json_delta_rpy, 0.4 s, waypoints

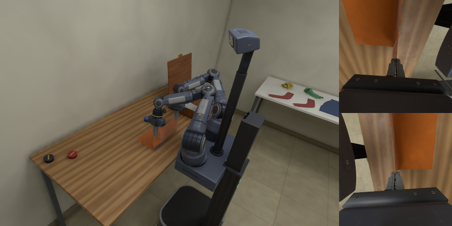R 365 -123 132, -14 14 -98, 99 1 -14, 2. L 362 136 132, -12 24 -96, -99 -1 13, 2. Base. Camera -251 997 1006, 43 -71 -55, -81 -57 11

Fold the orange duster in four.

{"right": {"position": {"x": 29.4, "y": -0.4, "z": -10.2}, "rotation": {"roll": -0.1, "pitch": 4.7, "yaw": 0.2}, "grip": 0.00}, "left": {"position": {"x": 29.7, "y": -1.5, "z": -9.6}, "rotation": {"roll": -0.2, "pitch": 5.0, "yaw": 0.0}, "grip": 0.00}, "base": {"forward": 0.0, "left": -0.2, "turn_left": 0.0}}
